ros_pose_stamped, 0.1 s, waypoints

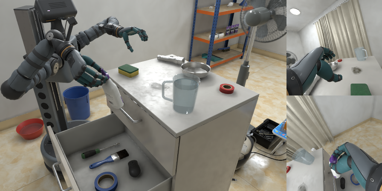R 430 -427 593, 78 27 -56, 23 -96 -14, 22, tips 14 30 124, 20 66 125, 4 67 125, -12 60 122, -28 62 109. L 488 -39 587, 54 -59 -59, -69 9 -72, 71, tips 15 -4 125, 21 -90 125, 4 -90 125, -12 -91 122, -28 -92 108. Camera 663 -1097 929, -12 85 -52, 99 13 0
right_pose: {position: {x: 0.4299, y: -0.4265, z: 0.5928}, orientation: {x: -0.880, y: -0.070, z: -0.455, w: 0.118}}
right_gripper: {position: 0.0217}
right_thumb: {thumb_x: 0.0142, thumb_y: 0.0298, thumb_z: 0.1237}
right_index: {index_x: 0.0205, index_y: 0.0662, index_z: 0.1254}
right_middle: {middle_x: 0.0045, middle_y: 0.0667, middle_z: 0.1254}
right_ring: {ring_x: -0.0123, ring_y: 0.0603, ring_z: 0.1218}
right_little: {little_x: -0.0276, little_y: 0.0620, little_z: 0.1090}
left_pose: {position: {x: 0.4876, y: -0.0393, z: 0.5866}, orientation: {x: -0.508, y: 0.734, z: -0.446, w: 0.061}}
left_gripper: {position: 0.0712}
left_thumb: {thumb_x: 0.0151, thumb_y: -0.0038, thumb_z: 0.1247}
left_index: {index_x: 0.0210, index_y: -0.0901, index_z: 0.1253}
left_middle: {middle_x: 0.0041, middle_y: -0.0900, middle_z: 0.1254}
left_ring: {ring_x: -0.0124, ring_y: -0.0912, ring_z: 0.1216}
left_little: {little_x: -0.0275, little_y: -0.0925, little_z: 0.1080}

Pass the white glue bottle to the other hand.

right_pose: {position: {x: 0.4386, y: -0.4017, z: 0.6040}, orientation: {x: -0.883, y: -0.046, z: -0.452, w: 0.116}}
right_gripper: {position: 0.0075}
right_thumb: {thumb_x: 0.0192, thumb_y: 0.0638, thumb_z: 0.1097}
right_index: {index_x: 0.0198, index_y: 0.0449, index_z: 0.1172}
right_middle: {middle_x: 0.0050, middle_y: 0.0516, middle_z: 0.1194}
right_ring: {ring_x: -0.0124, ring_y: 0.0612, ring_z: 0.1218}
left_pose: {position: {x: 0.4756, y: -0.0653, z: 0.5831}, orientation: {x: -0.536, y: 0.694, z: -0.481, w: 0.014}}
left_thumb: {thumb_x: 0.0151, thumb_y: -0.0032, thumb_z: 0.1246}
left_index: {index_x: 0.0210, index_y: -0.0904, index_z: 0.1257}
left_middle: {middle_x: 0.0041, middle_y: -0.0893, middle_z: 0.1253}
left_ring: {ring_x: -0.0125, ring_y: -0.0911, ring_z: 0.1216}
left_little: {little_x: -0.0272, little_y: -0.0925, little_z: 0.1078}
